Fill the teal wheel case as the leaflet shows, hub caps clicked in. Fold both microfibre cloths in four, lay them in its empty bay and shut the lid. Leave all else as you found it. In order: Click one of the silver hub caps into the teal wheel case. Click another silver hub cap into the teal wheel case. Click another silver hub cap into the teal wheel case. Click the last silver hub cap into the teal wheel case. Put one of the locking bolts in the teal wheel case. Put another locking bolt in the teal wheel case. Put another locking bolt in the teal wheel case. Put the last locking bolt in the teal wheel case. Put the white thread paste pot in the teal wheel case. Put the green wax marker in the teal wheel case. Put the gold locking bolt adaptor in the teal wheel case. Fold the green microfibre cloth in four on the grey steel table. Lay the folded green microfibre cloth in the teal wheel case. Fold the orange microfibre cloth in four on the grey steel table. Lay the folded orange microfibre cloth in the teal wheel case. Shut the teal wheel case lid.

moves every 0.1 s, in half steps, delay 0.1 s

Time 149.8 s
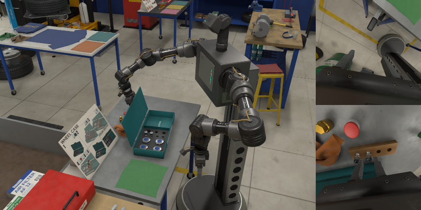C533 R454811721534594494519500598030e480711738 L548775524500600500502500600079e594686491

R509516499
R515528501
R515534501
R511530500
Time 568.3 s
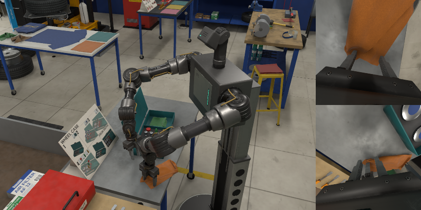C533 R463803581512598488569501572036e460703642 L484828554500600501577501437066e504719512

L500508500
L500498500
hold
hold
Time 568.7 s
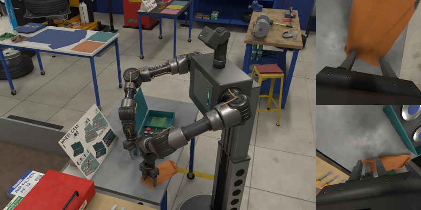C533 R463803581512598488569501572036e460703642 L484828554499600501577501437066e504719511

hold
hold
hold
L501502498
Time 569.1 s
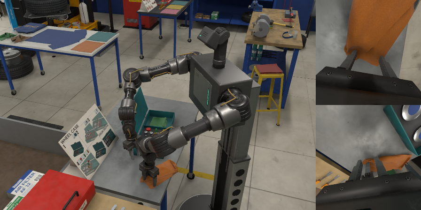C533 R463803581512598488569501572036e460703642 L484828555500600501577501437066e504719512

hold
L500504500
hold
L503502499500500500495
L503502497
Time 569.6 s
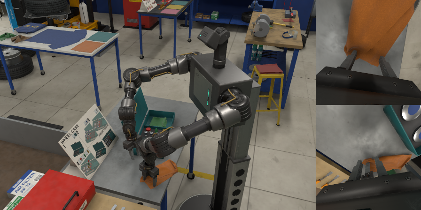C533 R463803581512598488569501572036e460703642 L484829555500600501577501437066e504719512

L504504495498500499490
L505504493
L507502494498500499495
L507504494
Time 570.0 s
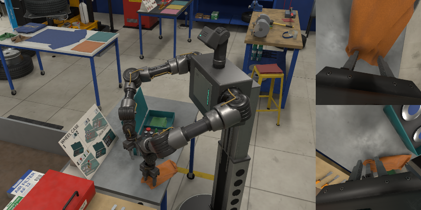C533 R463803581512598488569501572036e460703642 L484829554499600501577501437051e504719511

L506504496500500500495
L507504494
L507504494498500499495
L507502494
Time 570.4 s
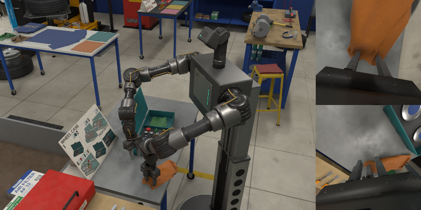C533 R463803581512598488569501572036e460703642 L485829553499600501578501437046e504719509

L506504496499500497494
L507504494
L507504494500500500495
L507504494
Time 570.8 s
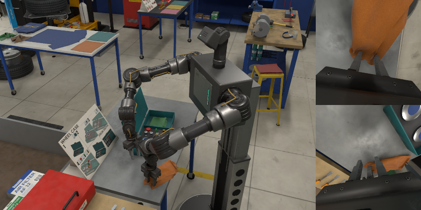C533 R463803581512598488569501572036e460703642 L486829552500600501578501437030e505719509

L507504494498500499495
L507504494
L507504494498500499494
L507504494
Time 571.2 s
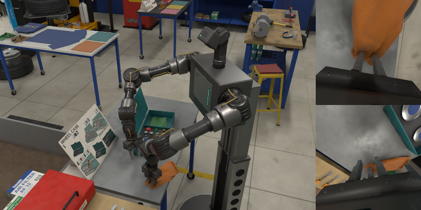C533 R463803581512598488569501572036e460703642 L487829551499600500578501437020e505719508

L506504496500500500495
L507504494
L507504494501500498495
L507502494
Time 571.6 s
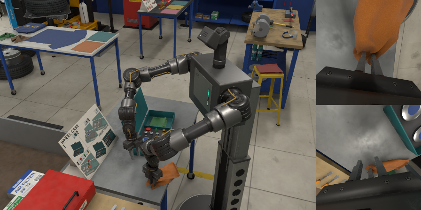C533 R463803581512598488569501572036e460703642 L488829551499600501578501437011e505719506

L504504495498500499497
hold
L501504498500500500503
hold
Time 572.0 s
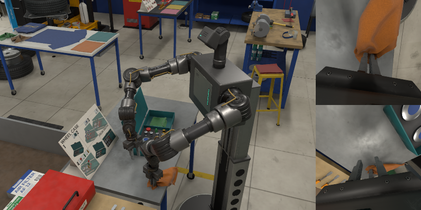C533 R463803581512598488569501572036e460703642 L489828550500600500577501437007e505719506

hold
hold
hold
hold
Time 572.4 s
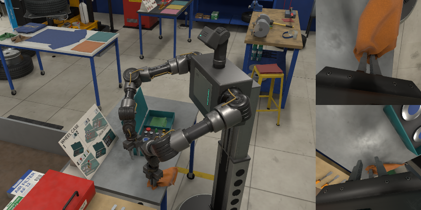C533 R463803581512598488569501572036e460703642 L489829550500600501577501437010e506719505

hold
hold
hold
hold
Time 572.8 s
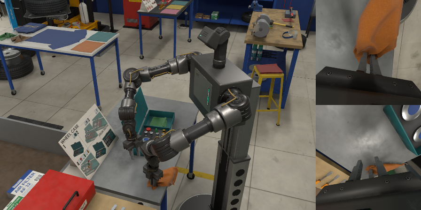C533 R463803581512598488569501572036e460703642 L489829550500600501577501437010e506719505

hold
hold
hold
hold
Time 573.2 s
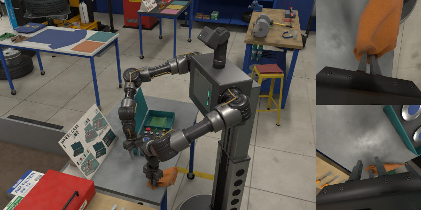C533 R463803581512598488569501572036e460703642 L489829550500600501577501437010e506719505

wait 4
L498504499498500499506
L491504501
L484504502500500500512
L480504502
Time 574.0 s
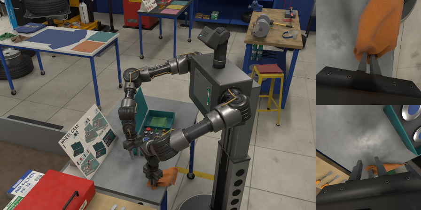C533 R463803581512598488569501572036e460703642 L488829550500600500577500437011e505719506

L480502502500500500507
L480504502
L480504502500500500506
L479502504
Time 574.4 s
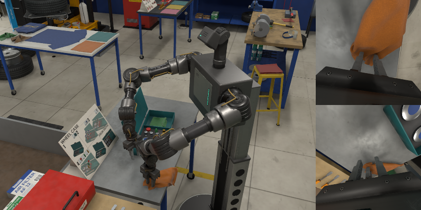C533 R463803581512598488569501572036e460703642 L485829550500600501577501437029e505719508

L477504503498500499507
L478504501
L480502502500498500506
L480504502
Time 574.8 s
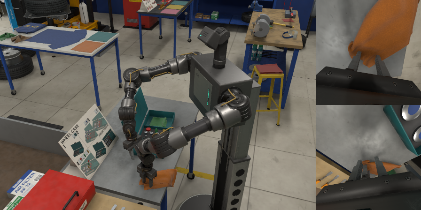C533 R463803581512598488569501572036e460703642 L480829551500600501577500437042e504719511

L478504501499500502507
L480502502
L480504502498500499506
L480504502
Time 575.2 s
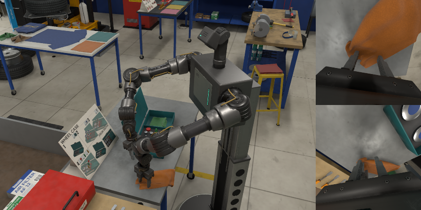C533 R463803581512598488569501572036e460703642 L476829552499600501578501437055e503719513

L480502502498500499506
L480504502
L480504502500500500500
L482504501
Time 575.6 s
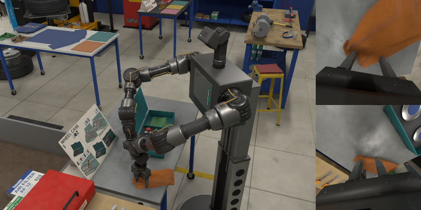C533 R463803581512598488569501572036e460703642 L472829552500600500578501437066e503719517

L484504497
L484504496
L486504496
L486504498
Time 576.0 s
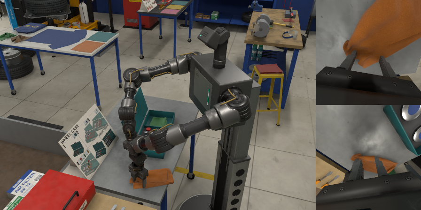C533 R463803581512598488569501572036e460703642 L468829552499600501577501437066e502719519

L486504498
L486504498
L486504496
L486504496
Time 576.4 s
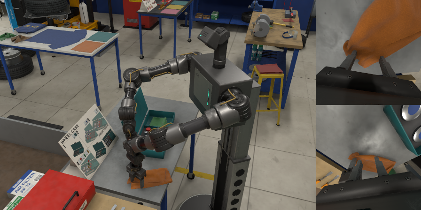C533 R463803581512598488569501572036e460703642 L465829552499600501577501437066e502720521

L488504497
L492504499
hold
hold
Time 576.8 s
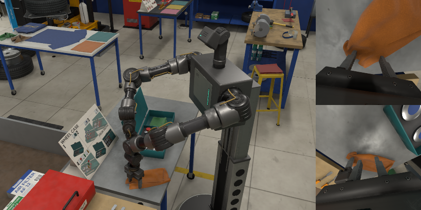C533 R463803581512598488569501572036e460703642 L463829551499600501577501437066e502720523

hold
L501488498
L500470500498498499496
L493456501498492499500
L488452503500486500490
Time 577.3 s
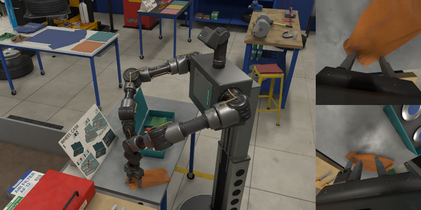C533 R463803581512598488569501572036e460703642 L463826551500600500578501437066e501718522

L487458505500478500500
L484464506500470500493
L482468506499466497500
L479468504499466497493
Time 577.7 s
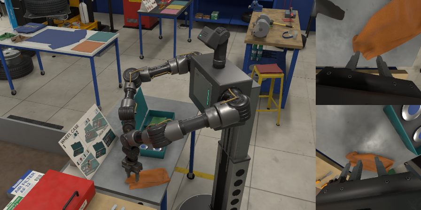C533 R463803581512598488569501572036e460703642 L460817552499600500586501450049e500713521

L480470507498468499500
L481472505500466500494
L479476504500466500500
L479478504500466500495
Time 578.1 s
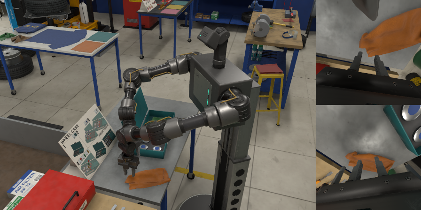C533 R463803581512598488569501572036e460703642 L455811553500600500596500472036e499711523

L481484505500470500500
L482490506500472500497
L486496503500478500500
L490496502500484500500
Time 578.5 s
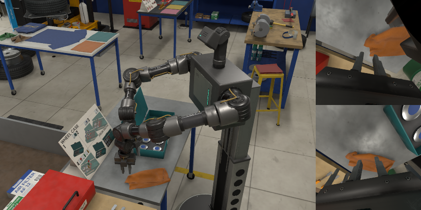C533 R463803581512598488569501572036e460703642 L451807554500600500600500495028e498710528

hold
hold
L500500500
hold
hold
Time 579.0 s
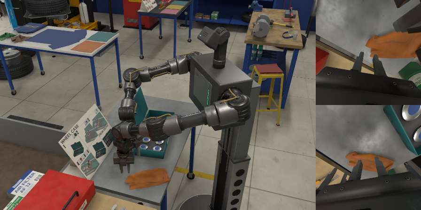C533 R463803581512598488569501572036e460703642 L450807554500600500600500502028e498711530

R500504500 L500504500
R500518500e500518500 L500518500e498514504
R500534500e500534500 L500534500e498532504
R500548500e500546500 L500548500e500546504
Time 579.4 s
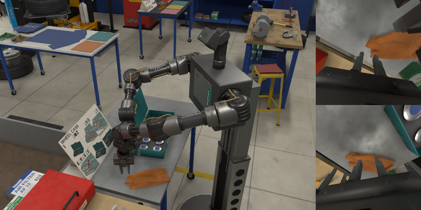C533 R463806581512598488569501572036e460704642 L450810554500600500600500501028e498712530

R500550500e501546498 L500550500500498500500e502546505
R500544500e501542498 L500544500e500542504
R501536498e500538500 L500536500e500538500
R501526498e497532501 L500528500e498532495
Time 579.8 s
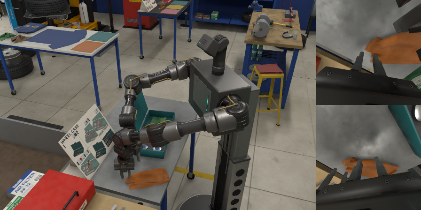C533 R463815581512598488569500572036e460714641 L450819554501600500600499502028e499721531

R502514501e497520503 Le497518492
hold
hold
hold
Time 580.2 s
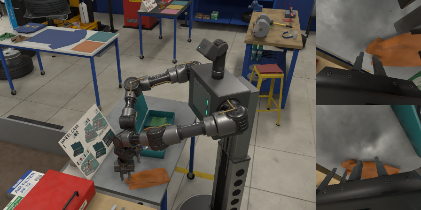C533 R463818581512598487569501572036e460718642 L450822554500600500600500502028e498725530

hold
hold
L500504504
L500506506
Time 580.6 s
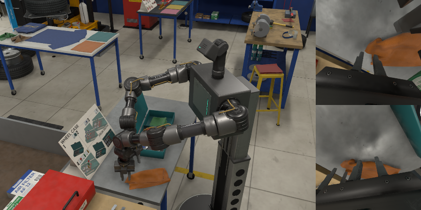C533 R463818581512598488569501572036e460718642 L450822554500600500600500502028e498725530

L499510508500502500500
L496512509
R500500500 L497516507
L498518504499500502500
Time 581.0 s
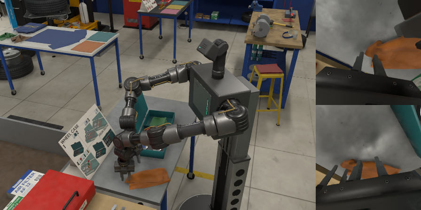C533 R463818581512598488569501572036e460718642 L449824556501600500600499502028e499727534

L500516500
L500510500
L500504500
hold
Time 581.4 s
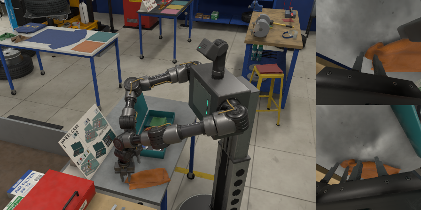C533 R463818581512598488569501572036e460718642 L449827556500600500600500502028e499729536

hold
L500502500
L500504500
L500506500
L500506500
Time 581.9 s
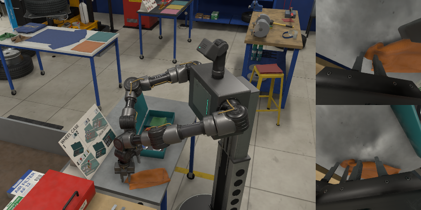C533 R463818581512598488569501572036e460718642 L449828556500600500600500502028e500729537

L502508501
L502508501
L500508500
L500500500
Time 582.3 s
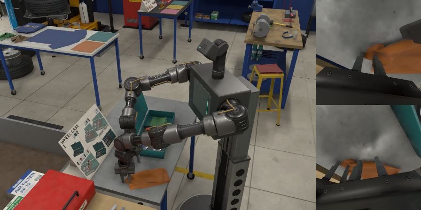C533 R463818581512598488569501572036e460718642 L449829557500600500600500502028e500730538

hold
hold
hold
hold
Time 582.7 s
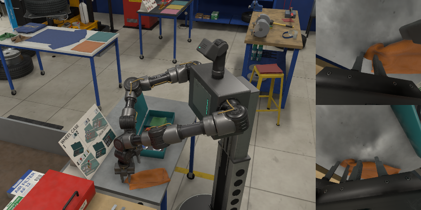C533 R463818581512598488569501572036e460718642 L449829557500600500600500502028e500730538

hold
hold
L500504500
hold
L501504498
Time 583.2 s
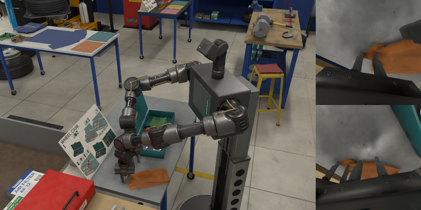C533 R463818581512598488569501572036e460718642 L449829557500600500600500502028e500730538

L501506498500500500496
L503506499
L504506500500500500492
L504504500
L504506500500500500496
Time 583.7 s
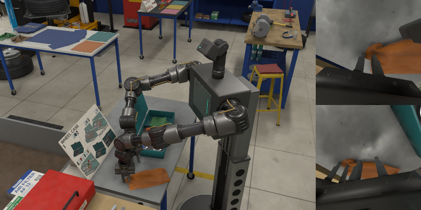C533 R463818581512598487569501572036e460718642 L450829557500600500600500502020e500730538

L504506500
L504506500500500500496
L506506500
L504506500499500502497
